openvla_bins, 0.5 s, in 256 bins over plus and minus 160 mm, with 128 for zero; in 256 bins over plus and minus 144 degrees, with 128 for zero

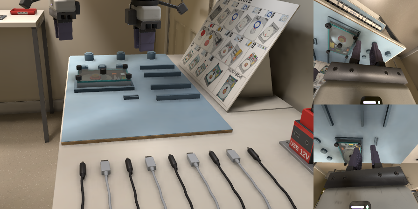R -34 -158 874, -3 91 40, 40 38 -83, 26. L -271 -204 960, -3 92 40, -49 -36 79, 25. Base. Camera 347, 3 -92 -40

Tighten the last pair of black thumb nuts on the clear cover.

done
